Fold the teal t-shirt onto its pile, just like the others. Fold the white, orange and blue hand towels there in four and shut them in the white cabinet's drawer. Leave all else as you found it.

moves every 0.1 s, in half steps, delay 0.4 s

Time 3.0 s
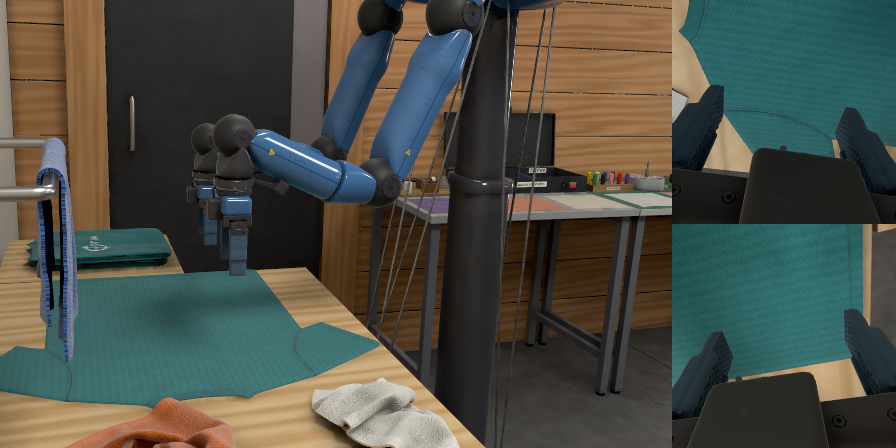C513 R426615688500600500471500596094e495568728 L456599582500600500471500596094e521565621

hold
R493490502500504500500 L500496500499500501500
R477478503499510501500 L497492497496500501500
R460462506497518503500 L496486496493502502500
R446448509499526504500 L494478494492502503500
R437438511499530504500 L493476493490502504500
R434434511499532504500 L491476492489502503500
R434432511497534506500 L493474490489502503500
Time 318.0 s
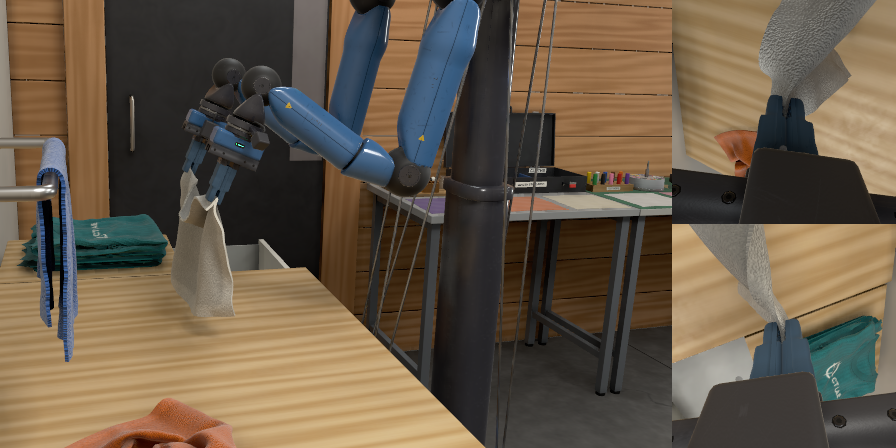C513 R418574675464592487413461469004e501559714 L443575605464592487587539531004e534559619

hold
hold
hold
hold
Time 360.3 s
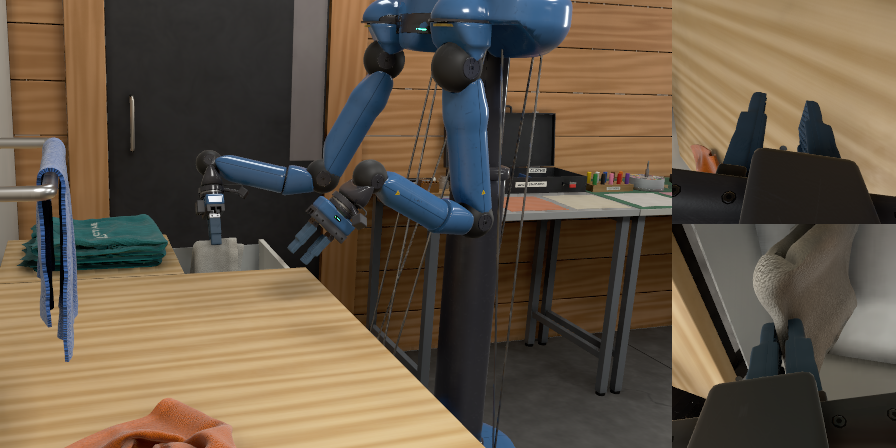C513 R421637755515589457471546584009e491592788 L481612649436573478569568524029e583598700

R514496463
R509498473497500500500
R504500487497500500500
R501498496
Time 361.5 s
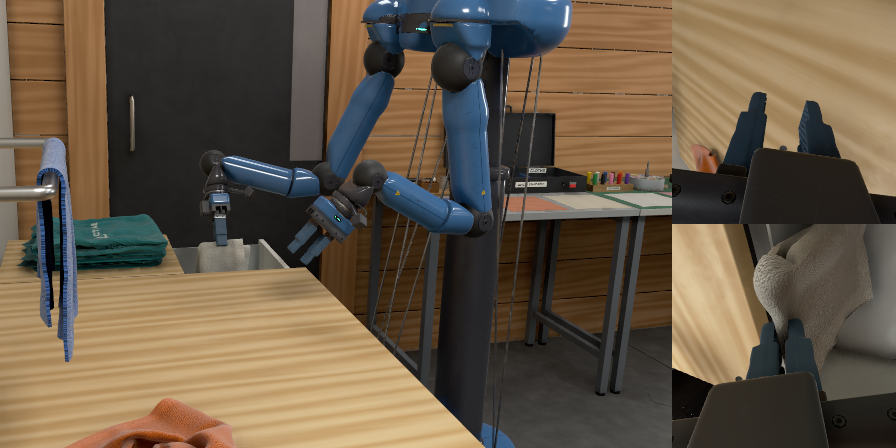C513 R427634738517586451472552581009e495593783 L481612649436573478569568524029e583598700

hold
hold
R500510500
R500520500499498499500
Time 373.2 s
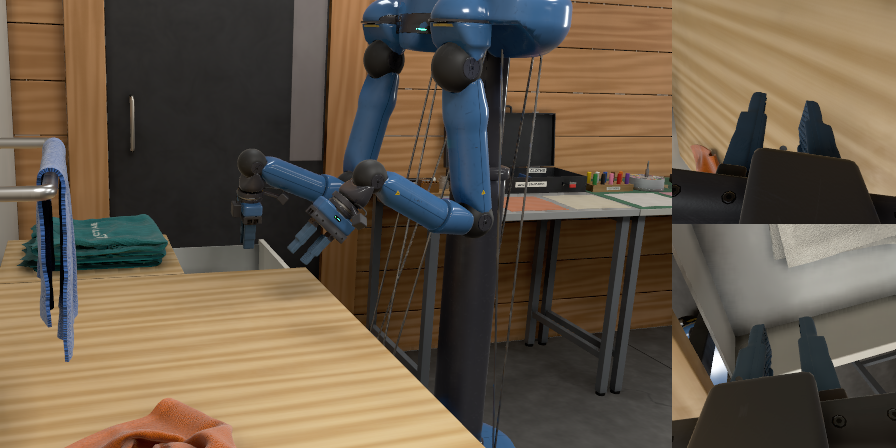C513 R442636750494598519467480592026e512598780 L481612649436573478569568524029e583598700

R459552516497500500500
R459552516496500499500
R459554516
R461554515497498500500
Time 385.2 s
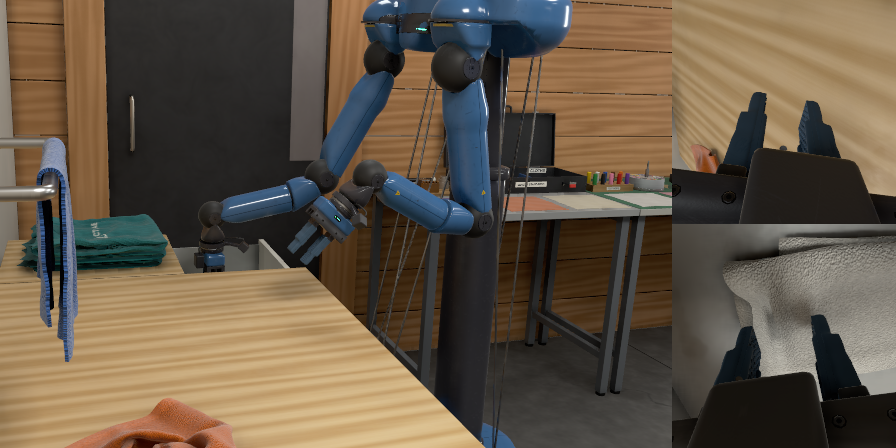C513 R417673757498600507454492589044e491591778 L481612649436573478569568524029e583598700

R501492499500462497500
R500492500499462499500
R500494500499462499500
R501494499499462499500
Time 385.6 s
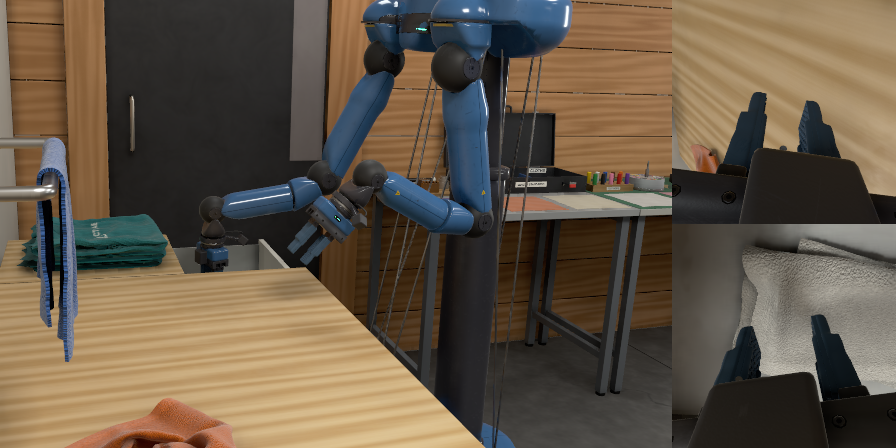C513 R417671757497600506434494575044e492591778 L481612649436573478569568524029e583598700

R501492499499462499500
R501492501500464497500
R500494500500464497500
R499494499499462499500
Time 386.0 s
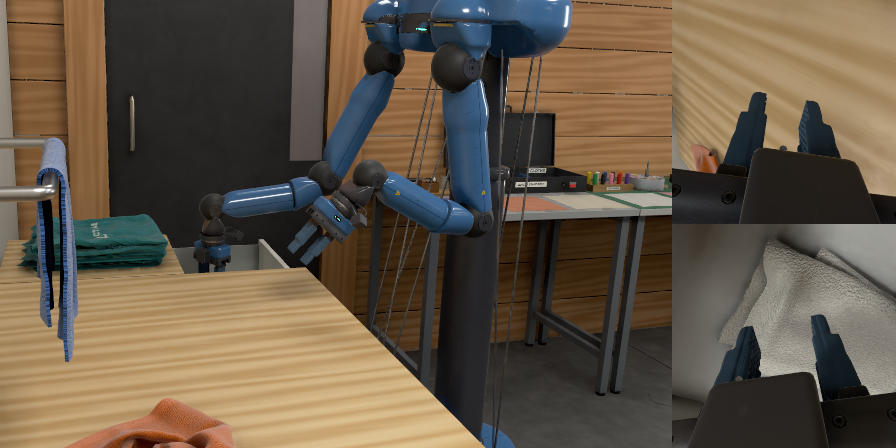C513 R417669757497600504415495552044e493592779 L481612649436573478569568524029e583598700

R501492499499462499500
R503492500499462499500
R501492499500462497500
R500492500500462497500
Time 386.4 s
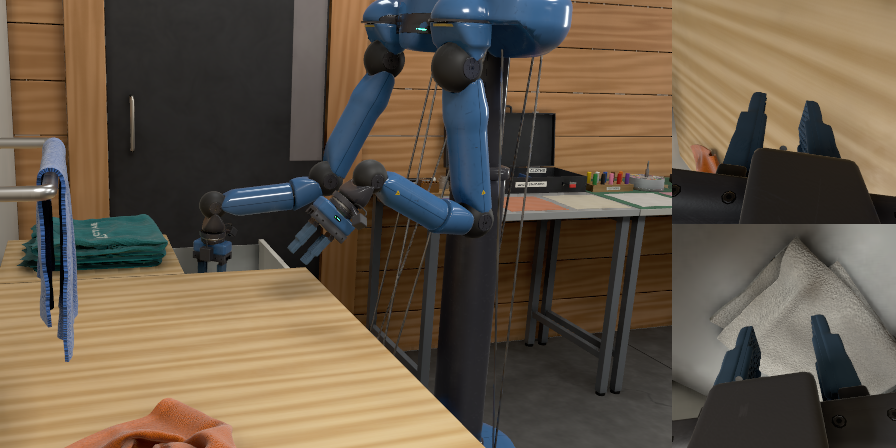C513 R418668757498600503403497525044e493592779 L481612649436573478569568524029e583598700

R500494500499464499500
R501494499499468499500
R501494499499472499500
R500496500499478499500
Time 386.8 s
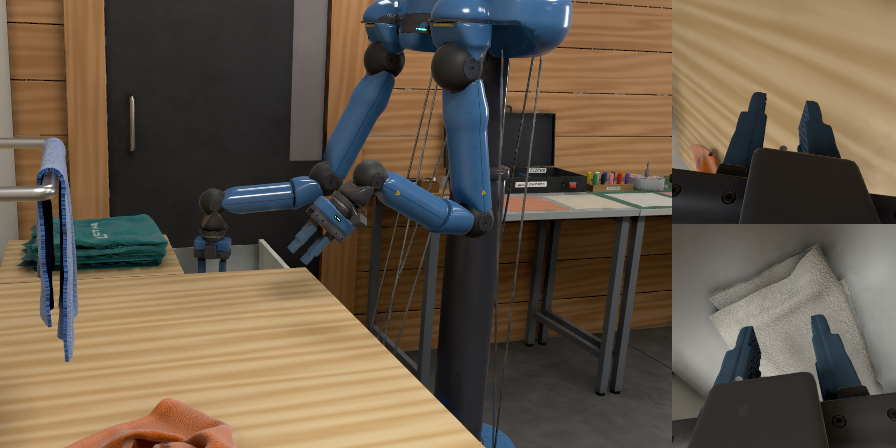C513 R418666756499600502400499495044e494592779 L481612649436573478569568524029e583598700

R500498500499484499500
R500498500500490500500
hold
hold
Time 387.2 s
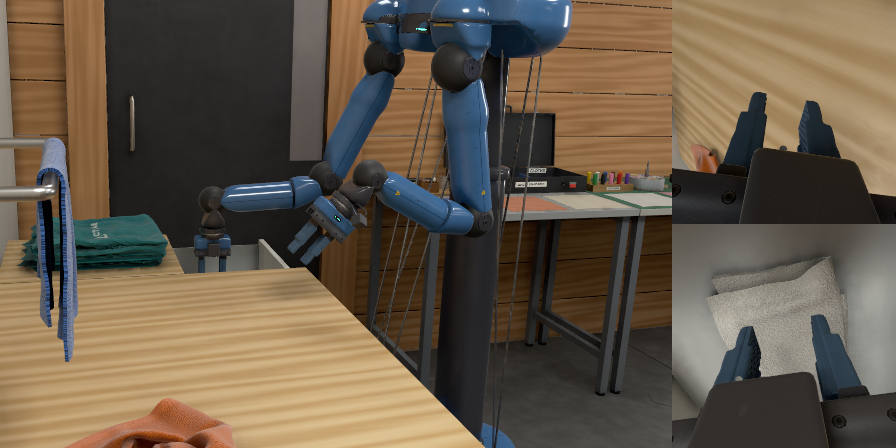C513 R418665756500600500404500472044e494592780 L481612649436573478569568524029e583598700

R506516491500504500504
R512534484500506500500
R512542484500506500500
R510544487500506500500
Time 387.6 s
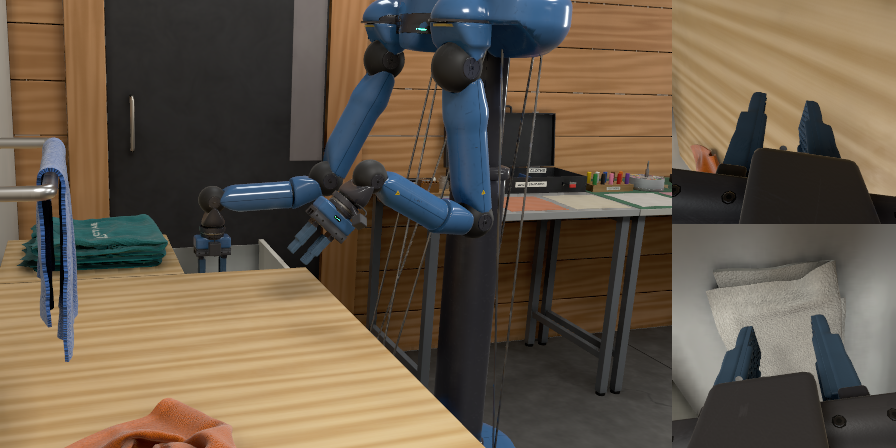C513 R418665756500600500406500466044e493592780 L481612649436573478569568524029e583598700

R507542490
R506540494
R503524497
hold
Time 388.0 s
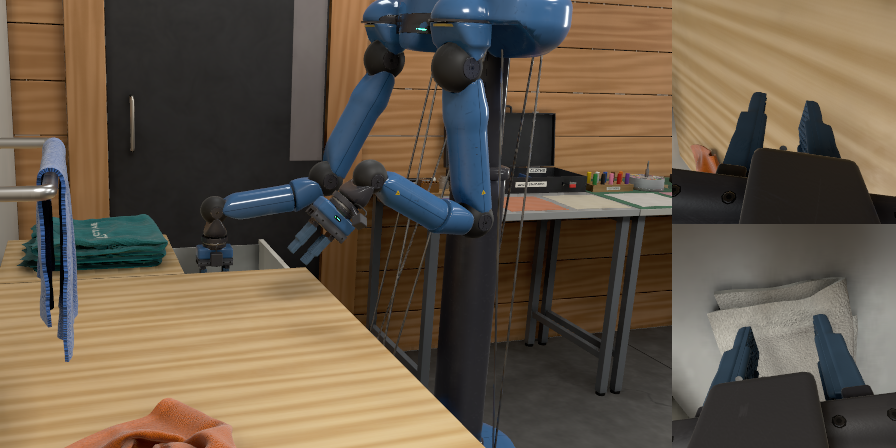C513 R420674753500600500404500470048e493592778 L481612649436573478569568524029e583598700

hold
hold
hold
R500502500
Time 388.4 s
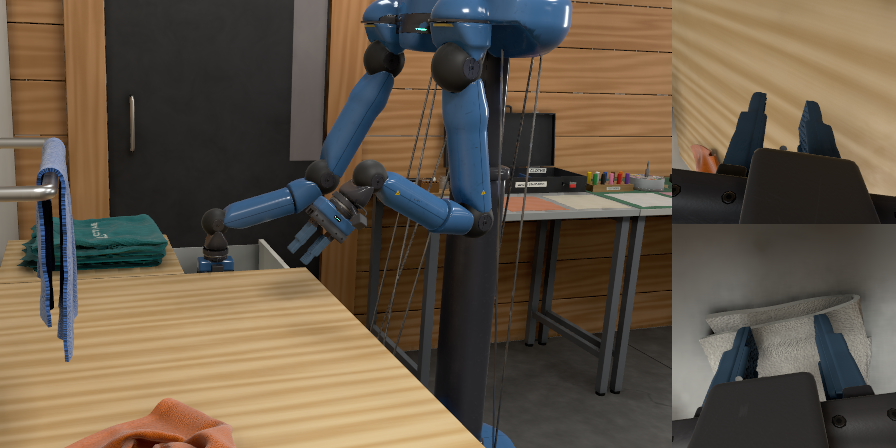C513 R421679752500600500404500471048e491591777 L481612649436573478569568524029e583598700

R500506500
R500506500
R501506501
R500504500
R500504500
R500506500
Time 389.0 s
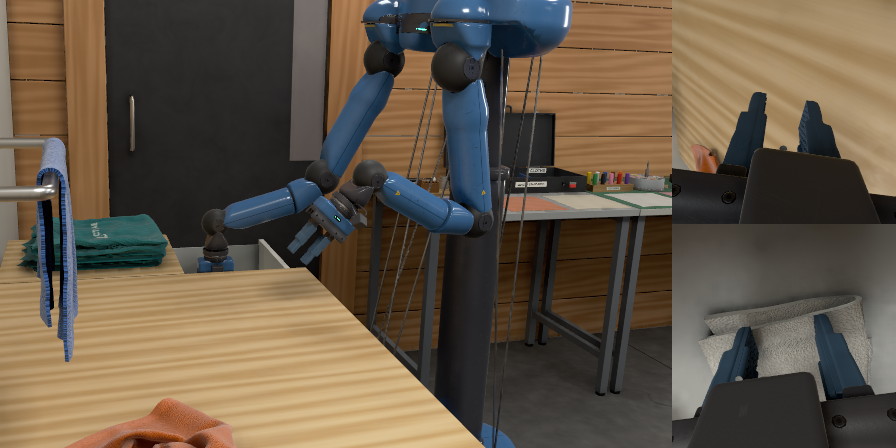C513 R421680752500600500404500471048e491590777 L481612649436573478569568524029e583598700

R500506500
R500504500
R500504500
hold
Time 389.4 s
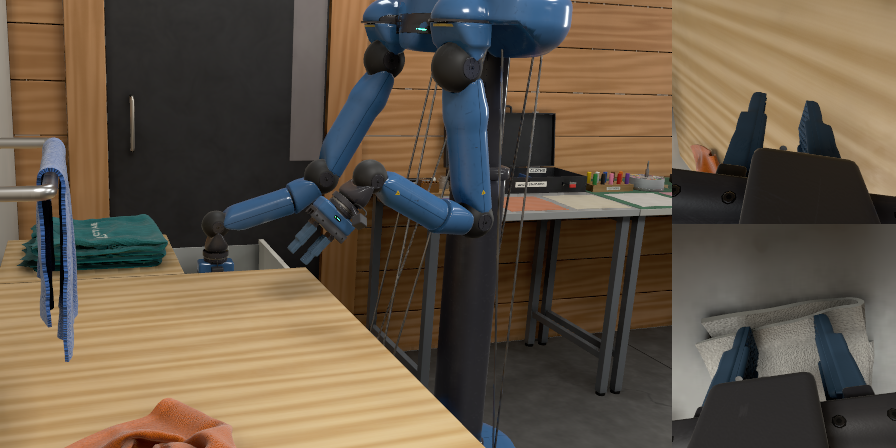C513 R421681752500600500404500471048e490590777 L481612649436573478569568524029e583598700

hold
hold
R500504500
R500506500499502499492
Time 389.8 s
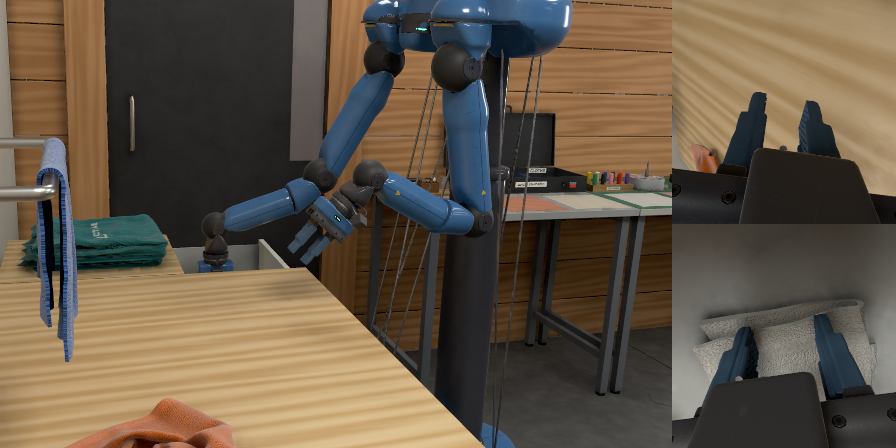C513 R421682752500600500404500471048e490590777 L481612649436573478569568524029e583598700

hold
R501504501500500500500
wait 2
R501506499
R501506499500500500492
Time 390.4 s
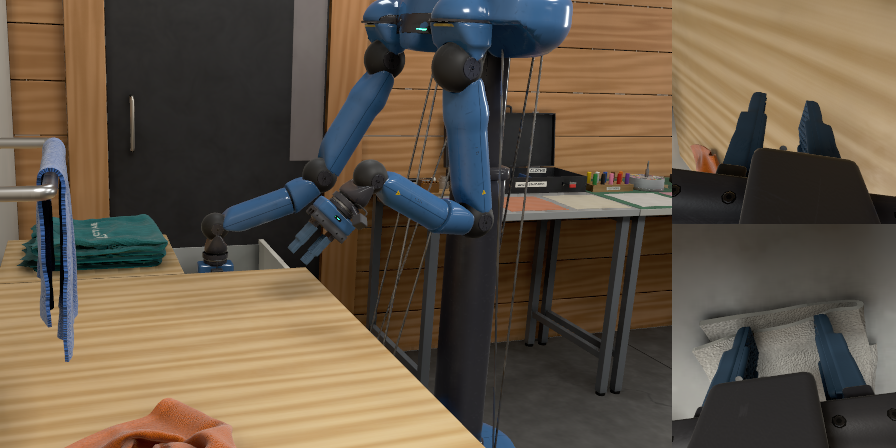C513 R421682752500600500404500471048e489590777 L481612649436573478569568524029e583598700

hold
R501506501500500500493
hold
R501506501499500499492
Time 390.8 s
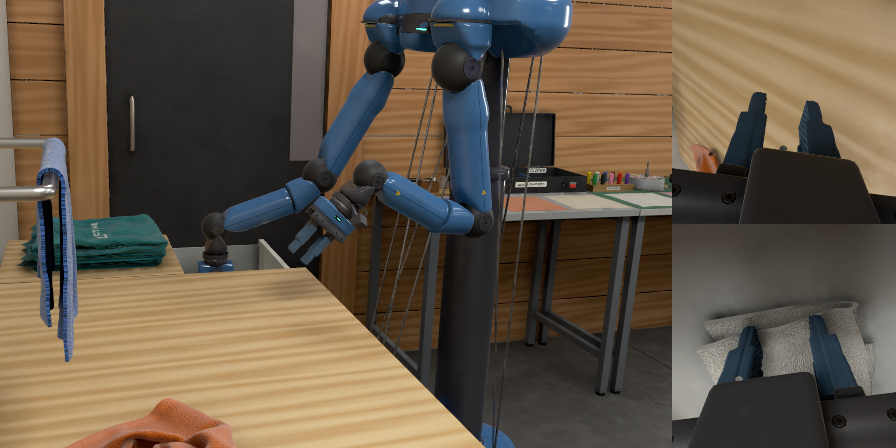C513 R421682752500600500404500471035e489590776 L481612649436573478569568524029e583598700

hold
R501508501501500499490
hold
R503506500500500500494
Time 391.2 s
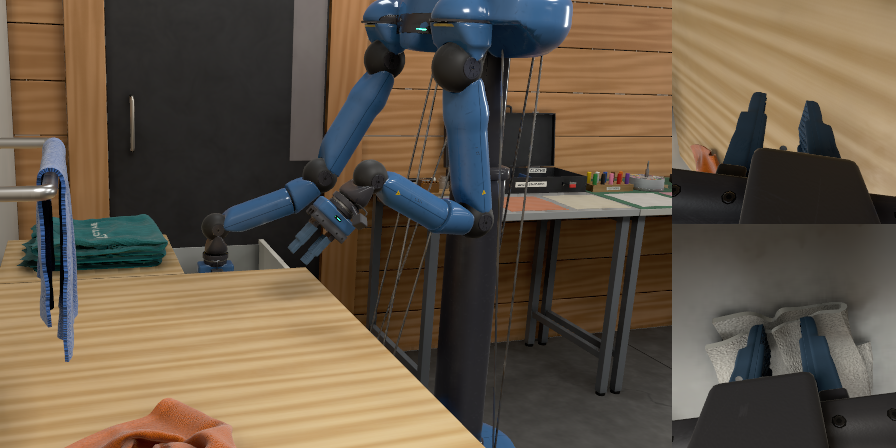C513 R421682752500600500404500471021e489590776 L481612649436573478569568524029e583598700

R504506501500500500494
hold
R501508501
hold
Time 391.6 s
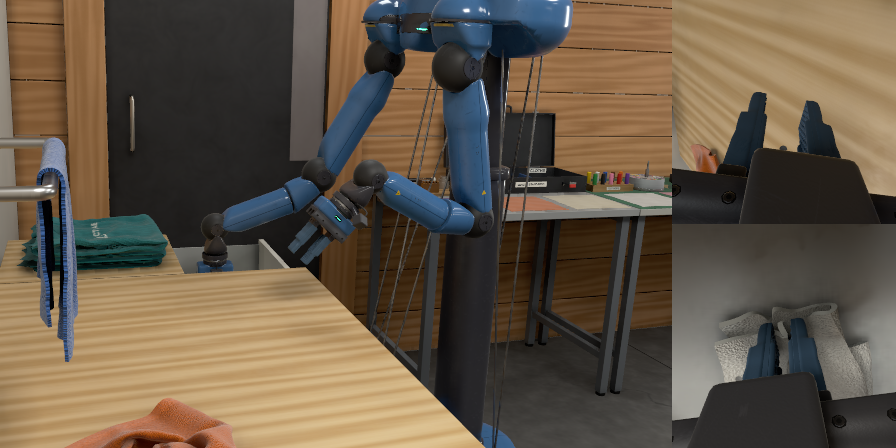C513 R421682752500600500404500471008e489589776 L481612649436573478569568524029e583598700

hold
hold
hold
hold
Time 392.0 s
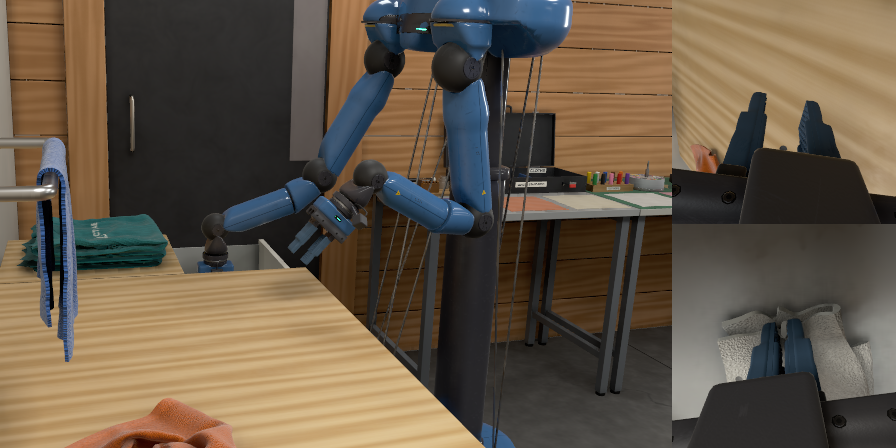C513 R421682752500600500404500471008e489589776 L481612649436573478569568524029e583598700

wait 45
R500494503
R501484504499500499500
R500474506
R497462509
R496452513
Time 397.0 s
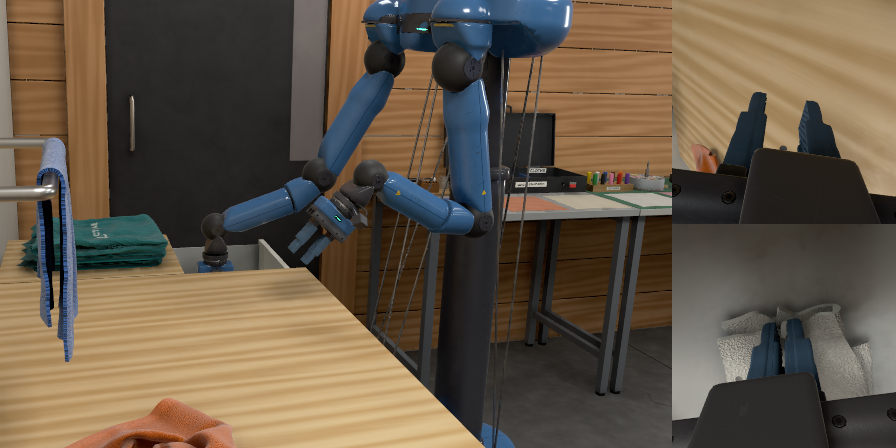C513 R421682752500600501404500471007e489590776 L481612649436573478569568524029e583598700

R496446516500498500500
R495448520
R492448523
R492450526
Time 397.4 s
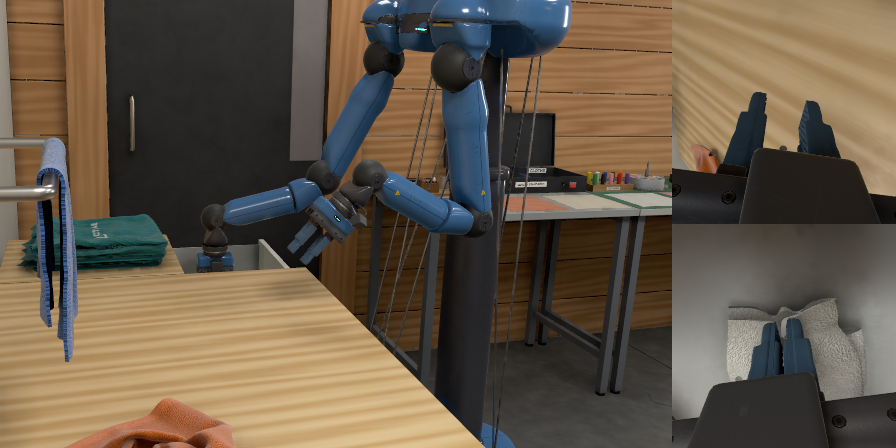C513 R420675754500600500404500471007e492591778 L481612649436573478569568524029e583598700

R491452527
R489454531
R488458536
R486462540
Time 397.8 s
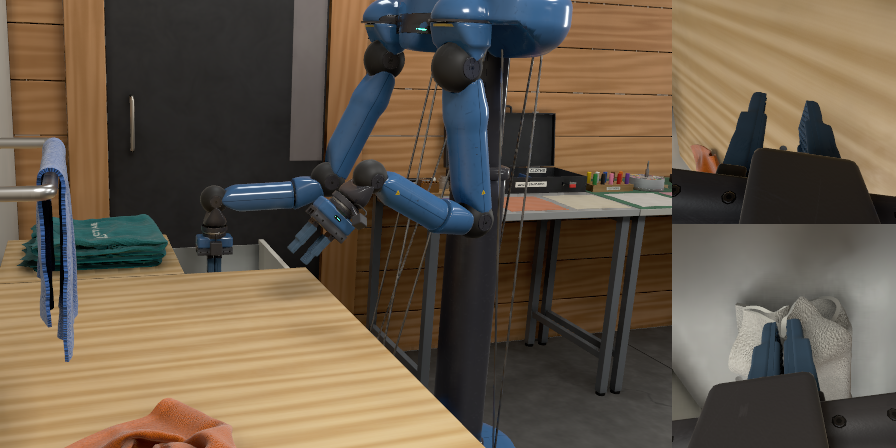C513 R419662759500600500405500470007e495593781 L481612649436573478569568524029e583598700

R485462541
R485462541
R487464543
R485468544
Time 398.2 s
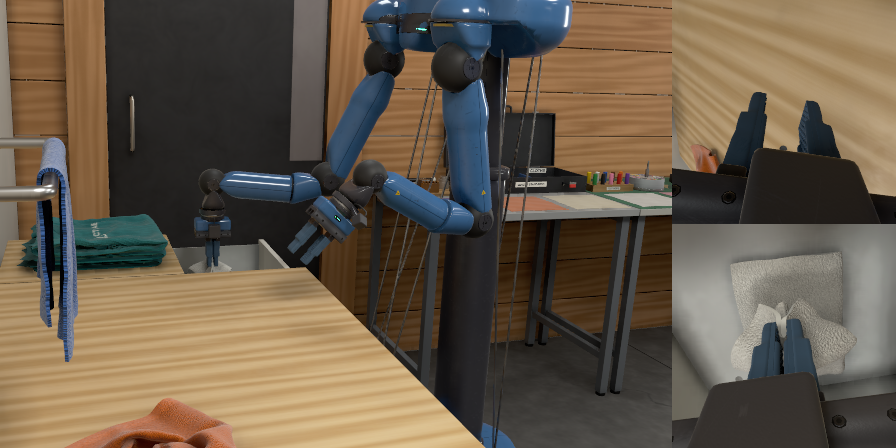C513 R416653766500600500405500470007e495593783 L481612649436573478569568524029e583598700

R484472546
R482476550
R482480550
R484482546
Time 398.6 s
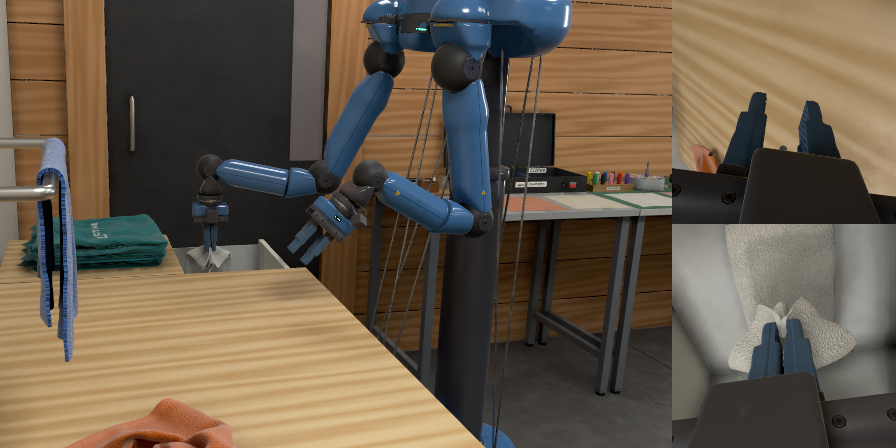C513 R413645777500600500405500470007e492592786 L481612649436573478569568524029e583598700

R486484540
R489488531
R492492523
R496496513
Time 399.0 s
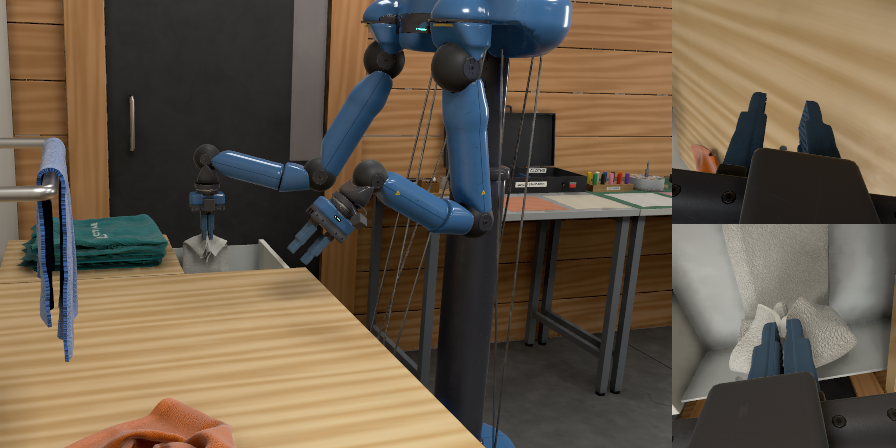C513 R409640786500600500405500470007e489591789 L481612649436573478569568524029e583598700

R500498503
hold
hold
hold
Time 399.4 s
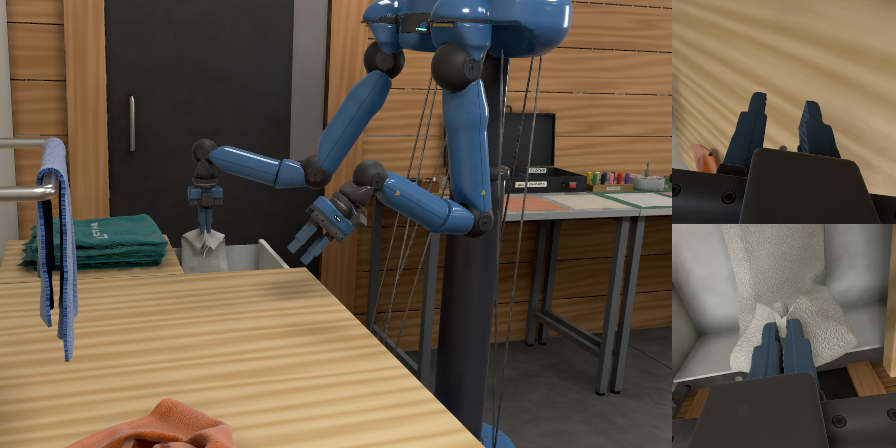C513 R407638793501600500405500470007e486589792 L481612649436573478569568524029e583598700

hold
hold
hold
hold
hold
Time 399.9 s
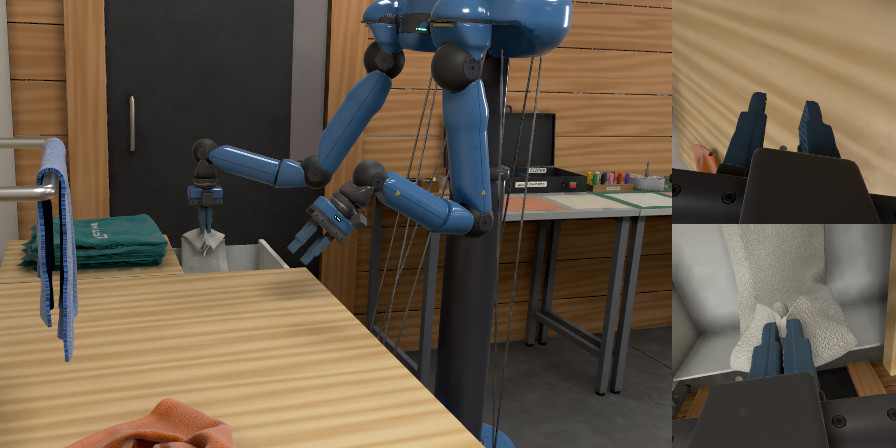C513 R407638793500600500405500470007e486589792 L481612649436573478569568524029e583598700

R500502500
R499510501
R497518506
R496530507
R496538504
R501542493
R507540482
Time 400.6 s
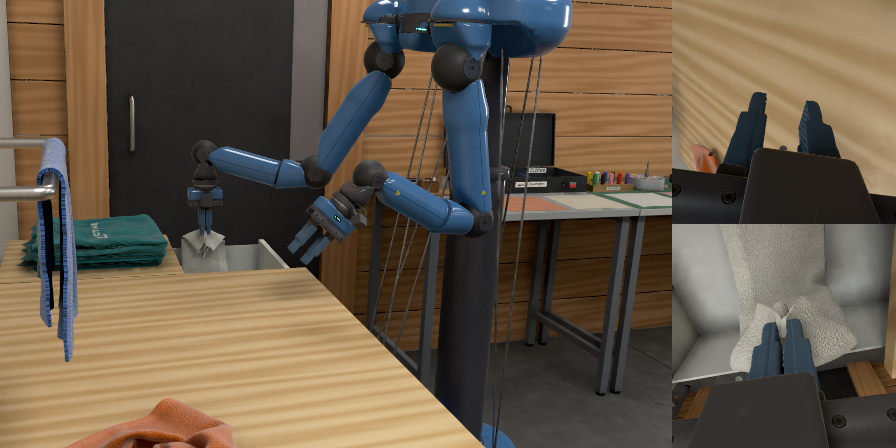C513 R407640793501600500405501470007e486589792 L481612649436573478569568524029e583598700

R511540472
R512538467
R512536464
R514536463
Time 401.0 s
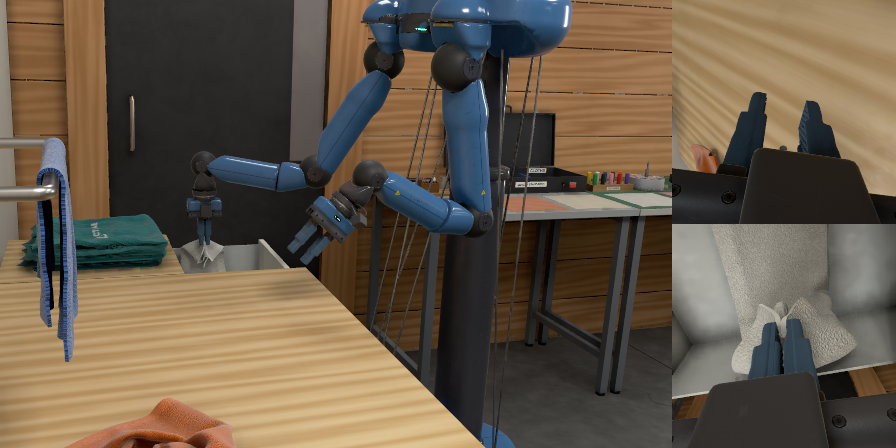C513 R407648792501600500405501470007e486589792 L481612649436573478569568524029e583598700

R514534463
R515532462
R514530460
R514532460
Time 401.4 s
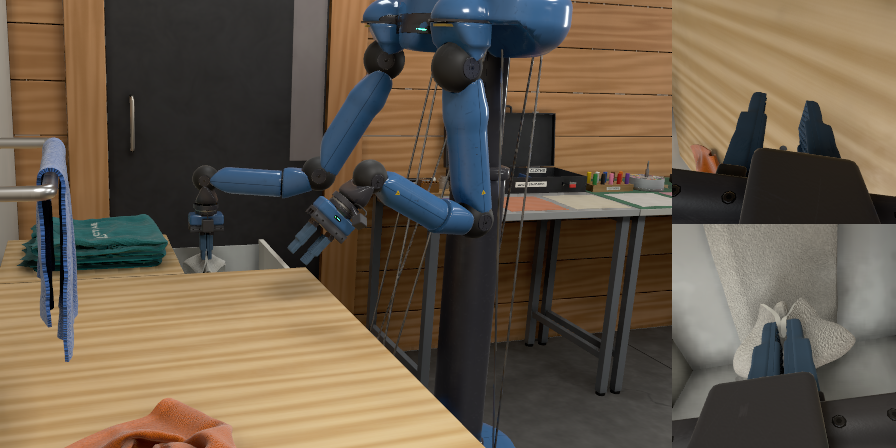C513 R410658784500600500405500470007e489591789 L481612649436573478569568524029e583598700

R515530459
R515526459
R514524460
R514522463
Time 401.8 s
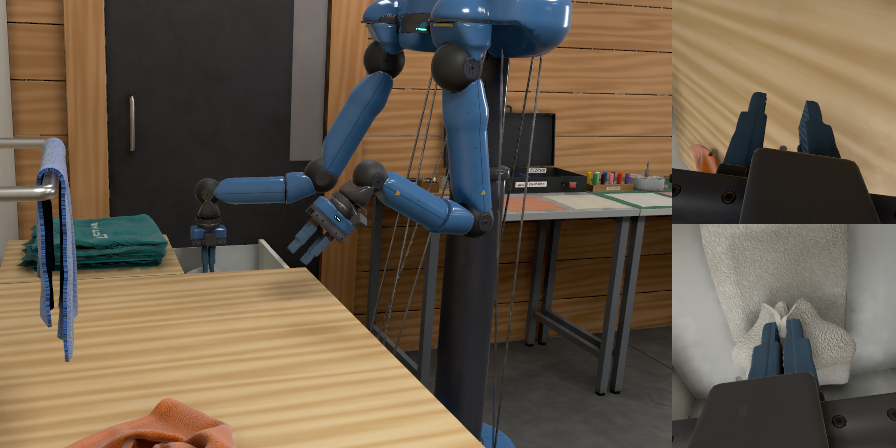C513 R412664776501600500405501470007e490591786 L481612649436573478569568524029e583598700

R511516469
R508512477
R504506490
hold
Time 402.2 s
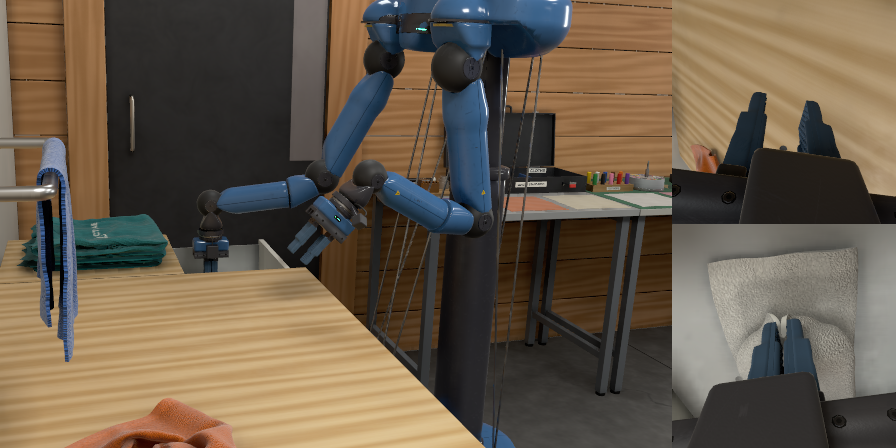C513 R416671766500600500405500470007e491591783 L481612649436573478569568524029e583598700

hold
R500492500493500499500
R500482500484500496500
R500474500476502490500
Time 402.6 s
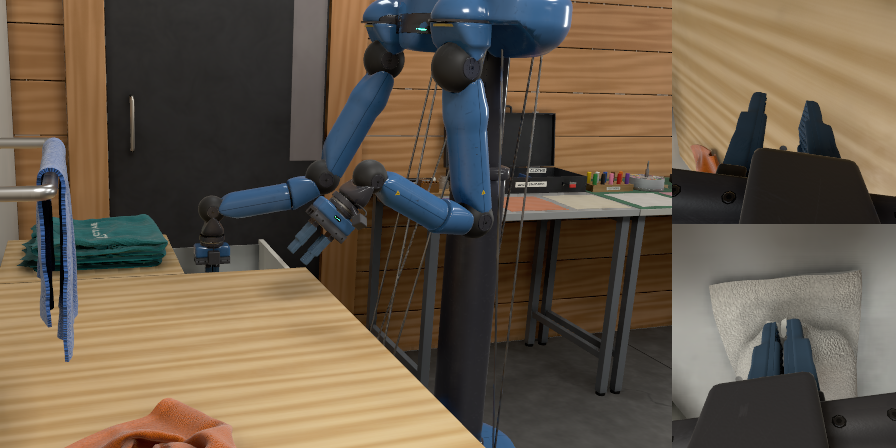C513 R417673763500600500405500470007e491591781 L481612649436573478569568524029e583598700

R500470500470502488500
R500466500469500489500
R500464500467500491500
R497462503467500491500
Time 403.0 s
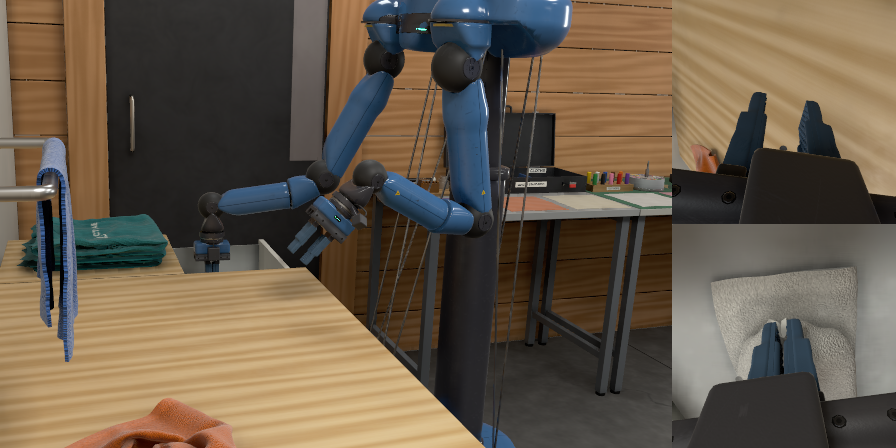C513 R417670763503600492404500470007e491592783 L481612649436573478569568524029e583598700

R497462506467500488500
R497462511467500488500
R495462517469500489500
R493460521469500489500
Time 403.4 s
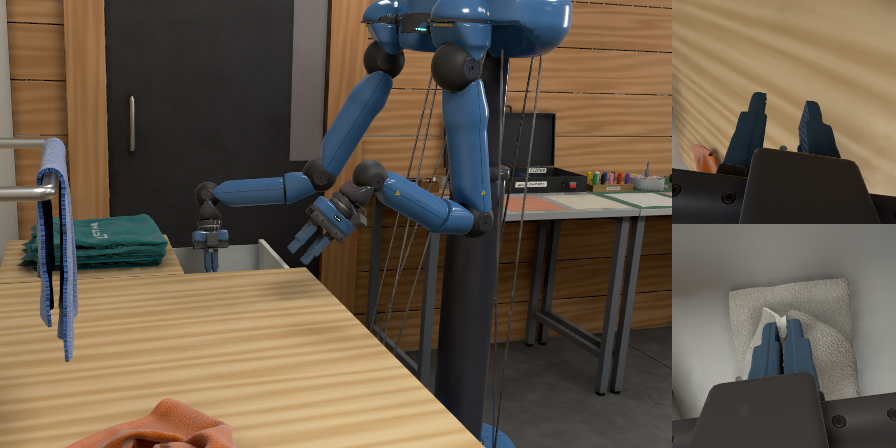C513 R417663763511594468404501471007e489591787 L481612649436573478569568524029e583598700

R492460523469500489500
R493466518473500491500
R496474513482500493500
R499486507490500496500
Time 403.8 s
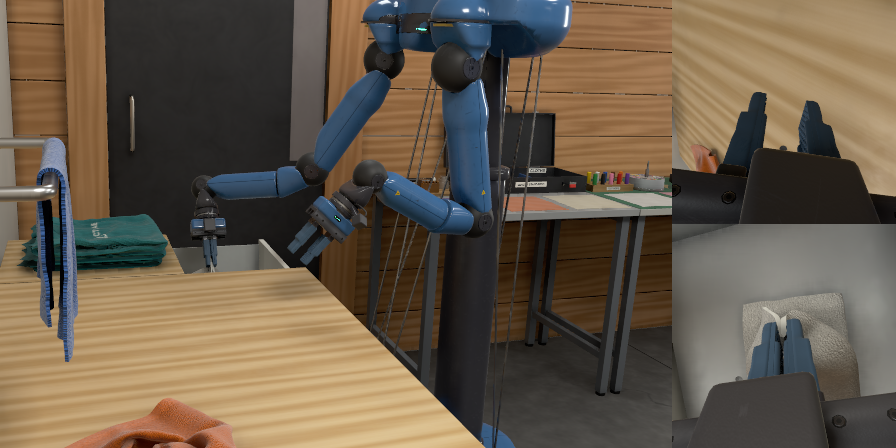C513 R416654766519582446404502470007e484588793 L481612649436573478569568524029e583598700

hold
hold
hold
hold
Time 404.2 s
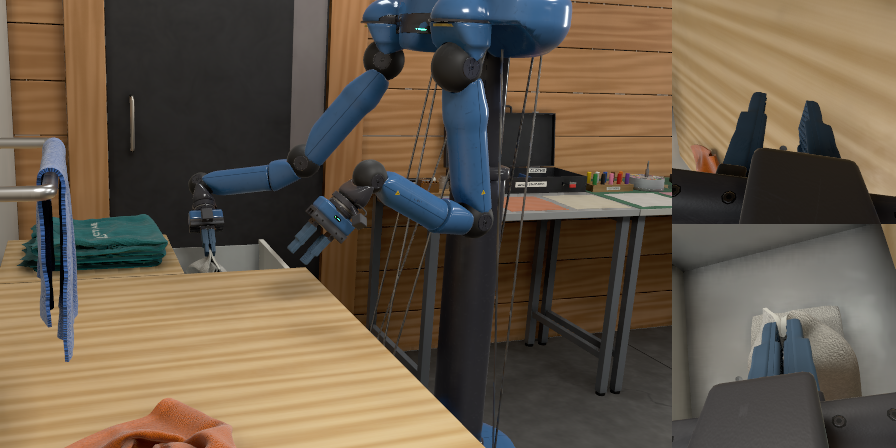C513 R414647770523570432405503470007e477583798 L481612649436573478569568524029e583598700

hold
R503508494
R505516486
R508522480501498501500
R508526477
R508528477
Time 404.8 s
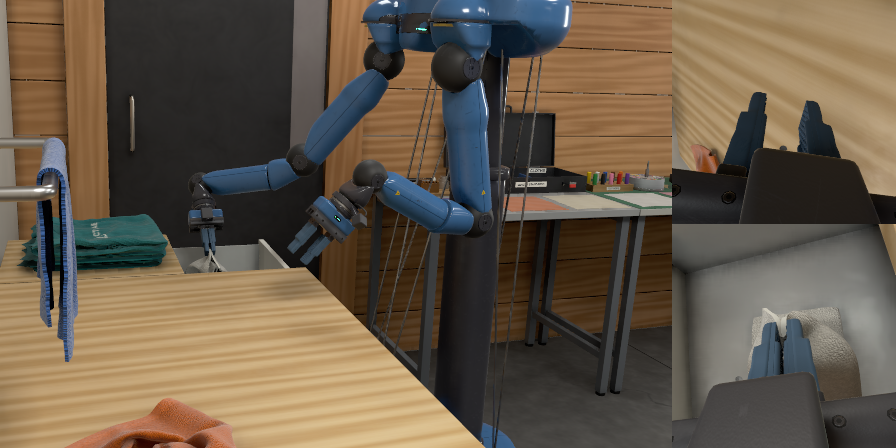C513 R415648770523569432405503470007e476583799 L481612649436573478569568524029e583598700

R510528476501500499500
R508530477504500501500
R507532479506500503500
R508534480507500501500
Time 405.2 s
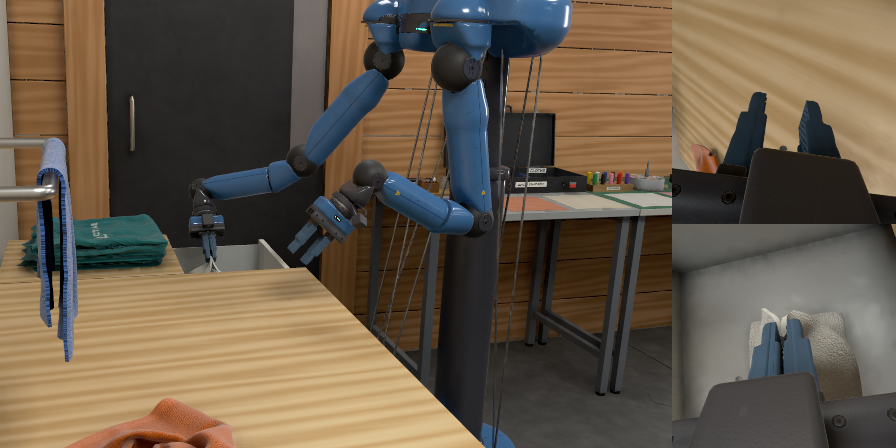C513 R416653765524570433405503469007e476583797 L481612649436573478569568524029e583598700

R505532483509500503500
R505526486507500504500
R505520489
R503512494503500500500
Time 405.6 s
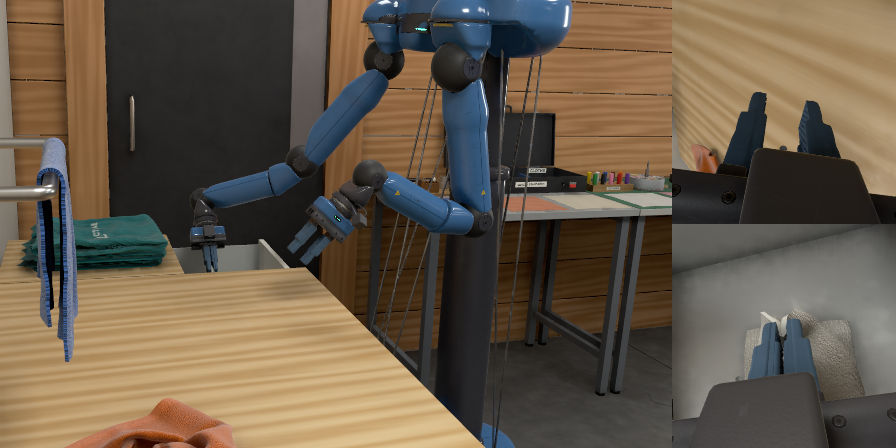C513 R418660760524572435405503469007e476583794 L481612649436573478569568524029e583598700

hold
hold
hold
R500498500500500500540
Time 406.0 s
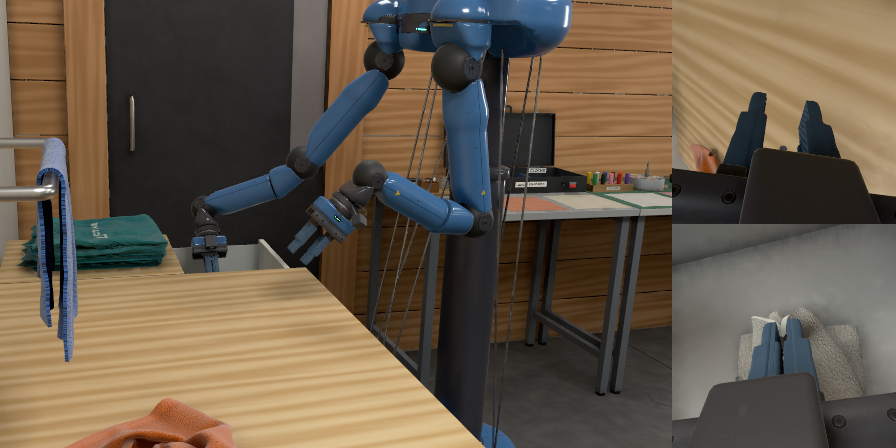C513 R419665757522575438405503469007e476583792 L481612649436573478569568524029e583598700

R500498500500500500540
R500500500500500500540
R500500500500500500540
R500498500500500500538
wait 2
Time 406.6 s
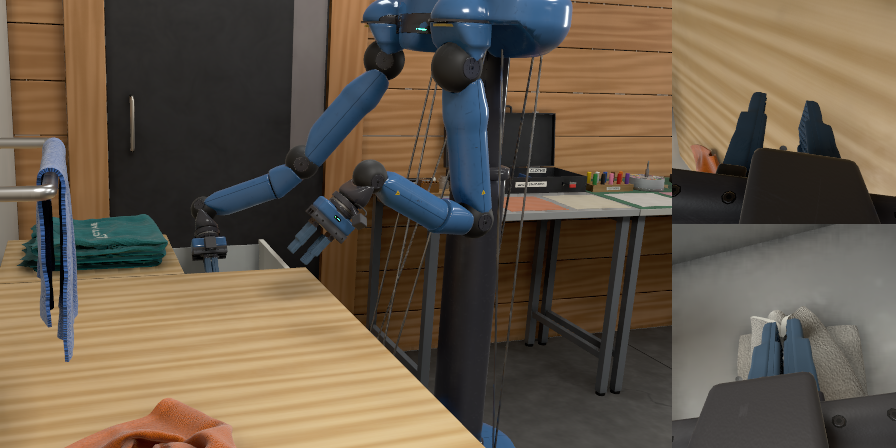C513 R419666757522576439405503469014e476583792 L481612649436573478569568524029e583598700

R500500500
hold
hold
hold
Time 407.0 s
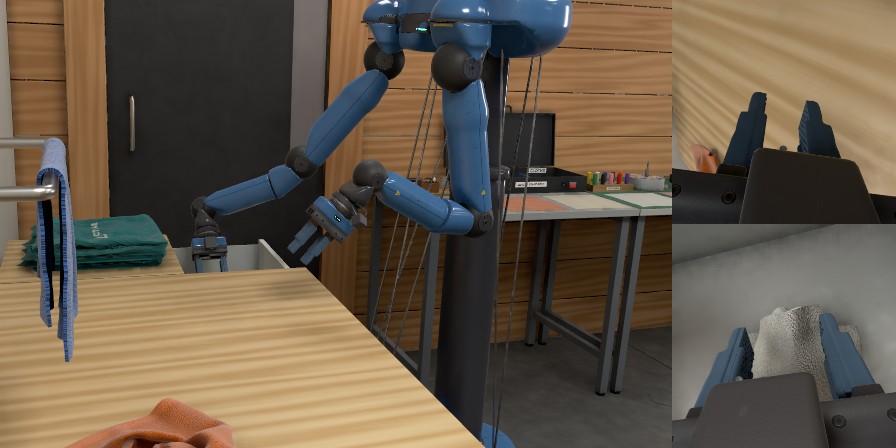C513 R419666757523576439405503469060e476583792 L481612649436573478569568524029e583598700

hold
R500492500507500504500
R500484503516500507500
R500480506523500508500
R499476504524500510500
R499474504524502510500
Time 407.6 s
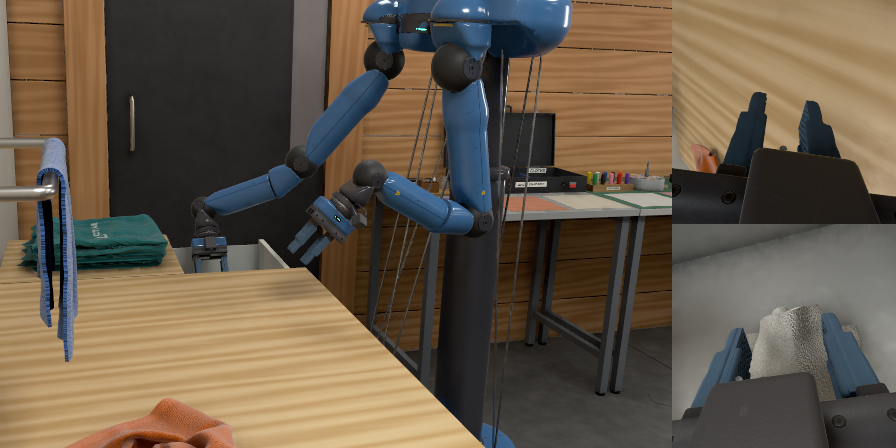C513 R419665757522577440405503469060e478584792 L481612649436573478569568524029e583598700

R497474506524502510500
R499478504521500507500
R499482504517500505500
R499490501511500503500
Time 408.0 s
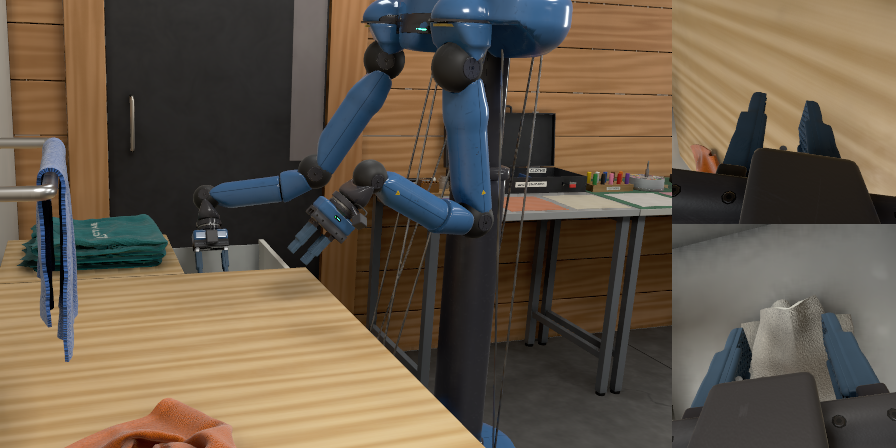C513 R419660758515588455405501470060e487590789 L481612649436573478569568524029e583598700

hold
R500500500
hold
R501500501500500500462
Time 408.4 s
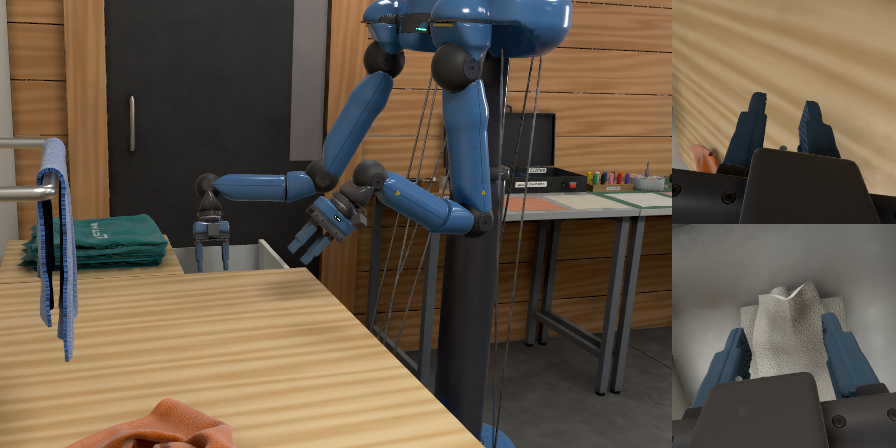C513 R418656759511594467404501471060e491592787 L481612649436573478569568524029e583598700

R497502506503500503500
R495506511506498503500
R492510517510498504500
R489512523513500504500
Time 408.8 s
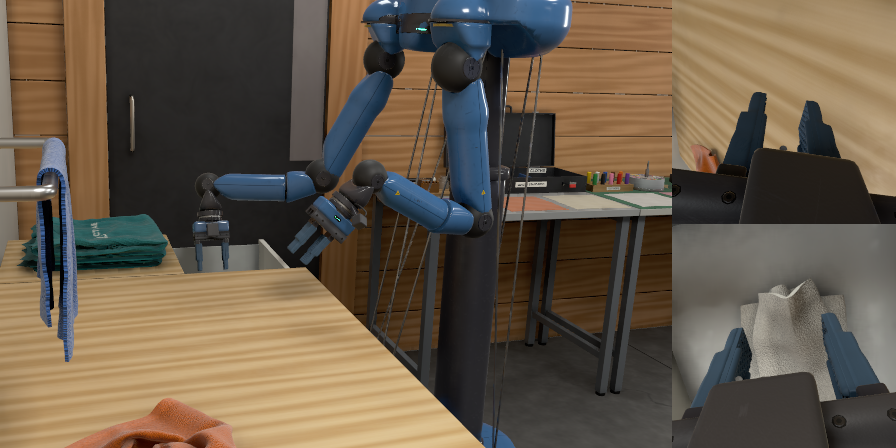C513 R418656759511594468404501471060e491592787 L481612649436573478569568524029e583598700

R489516528516500504500
R486516531517500505500
R485518533518500507500
R485518536520500508500
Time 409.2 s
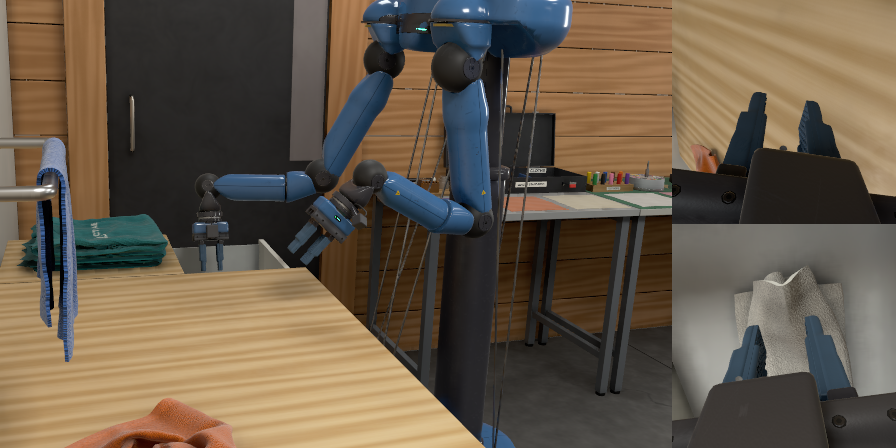C513 R417658763509596474405501470022e490591787 L481612649436573478569568524029e583598700

R482518536520500508500
R484520534520500508500
R488524530518500507500
R492528523517500505500
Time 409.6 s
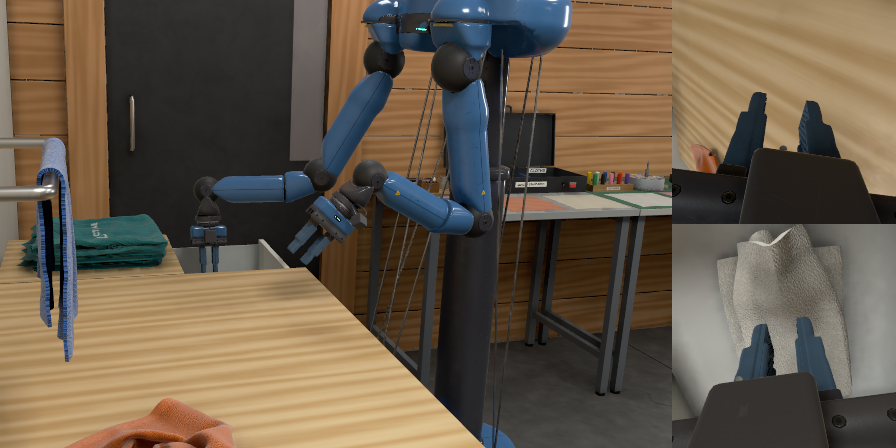C513 R413662771504599488405500470022e489591786 L481612649436573478569568524029e583598700

R493532516517500505500
R497536511514500505500
R499534507514500505500
R500528500514500505500
